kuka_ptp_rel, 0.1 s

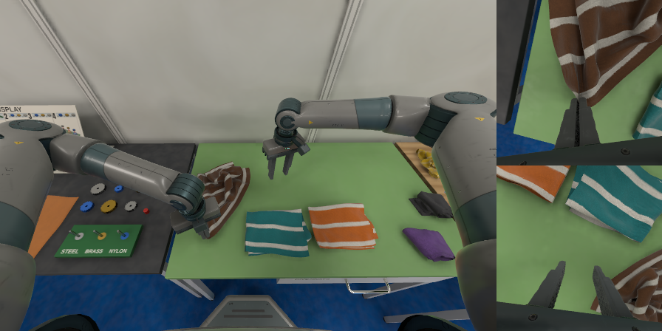R joints 89 30 -100 104 -94 80 55, 581 -114 923, 1 -1 -100, -35 94 -1, 50. L joints 82 36 -113 137 64 -77 131, 378 148 844, 0 0 -100, 43 -90 0, 3. Torso joints 744. Base. Head 0 48. Camera 135 0 1467, 67 0 -75, 0 -100 0

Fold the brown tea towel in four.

R: PTP_REL {A1 0.01, A2 -0.22, A3 0.02, A4 -0.30, A5 0.12, A6 0.03, A7 -0.60}
L: GRIP(0.0)
